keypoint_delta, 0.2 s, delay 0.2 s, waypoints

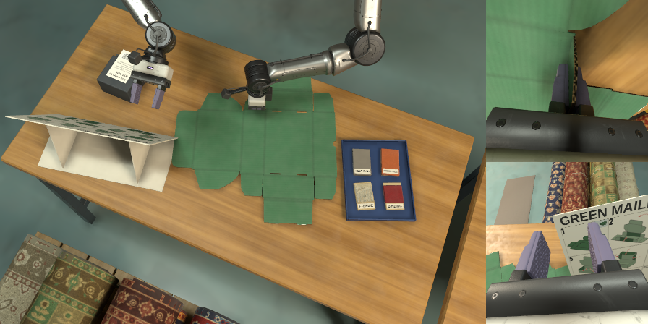R -272 1122 653, -25 40 -88, -96 0 27, 49. L 28 1414 807, 0 100 0, 5 0 100, 3. Base. Camera 1449, -1 92 39, 100 1 0

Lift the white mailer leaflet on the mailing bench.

L535500480499500496501500504 B501457506
